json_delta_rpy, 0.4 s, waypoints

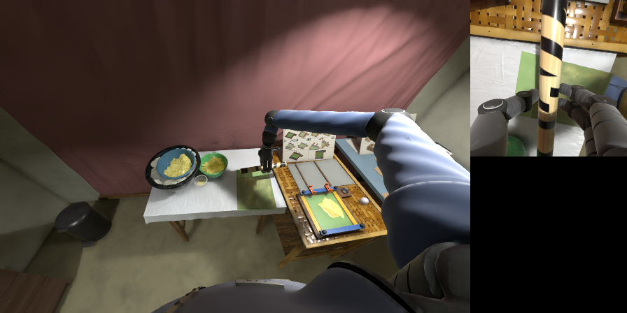R 775 -309 140, -1 0 -100, -100 -4 1, 31, tips 0 -27 176, 15 26 177, -15 26 178. Base. Camera 138 -20 935, 69 -11 -72, -16 -99 0

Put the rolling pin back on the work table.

{"arm": {"position": {"x": 58.2, "y": 44.6, "z": -38.3}, "rotation": {"roll": 0.0, "pitch": -0.4, "yaw": -0.8}, "grip": 0.11, "thumb": {"thumb_x": 0.0, "thumb_y": 15.2, "thumb_z": -5.4}, "index": {"index_x": 0.0, "index_y": -11.5, "index_z": -3.4}, "middle": {"middle_x": 0.0, "middle_y": -12.2, "middle_z": -4.0}}}
